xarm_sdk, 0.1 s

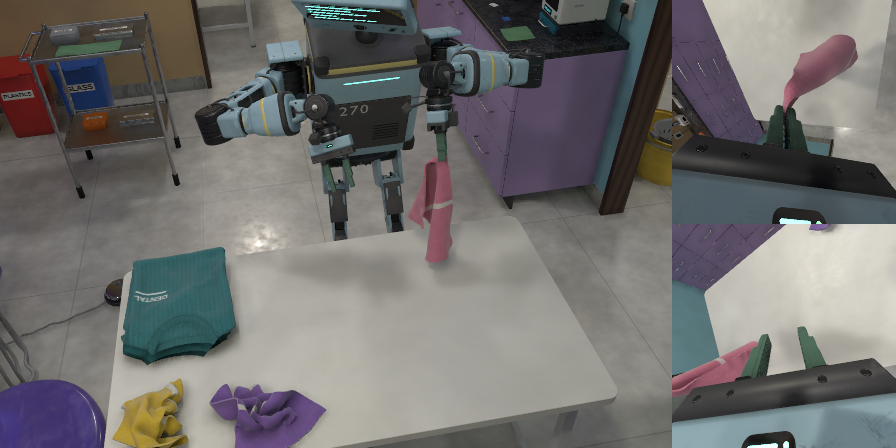R 529 -160 1142, 57 15 -80, -14 -95 -28, 38. L 523 107 1186, 46 -1 -89, -79 46 -41, 4. Base. Camera 1867 -353 2172, -75 10 -65, 16 99 -5
right.set_servo_cartesian([529.2, -160.5, 1142.0, -160.6, -31.5, -19.1])
right.set_gripper_position(296)
left.set_servo_cartesian([523.0, 107.2, 1185.9, -155.3, 11.5, -114.7])
left.set_gripper_position(33)
base.move(0.0, 0.0, 0.0)

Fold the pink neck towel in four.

right.set_servo_cartesian([530.7, -167.8, 1136.1, -165.7, -33.1, -8.3])
right.set_gripper_position(327)
left.set_servo_cartesian([523.5, 111.0, 1186.0, -157.0, 13.0, -118.1])
left.set_gripper_position(0)
base.move(-0.1, -0.1, 0.0)
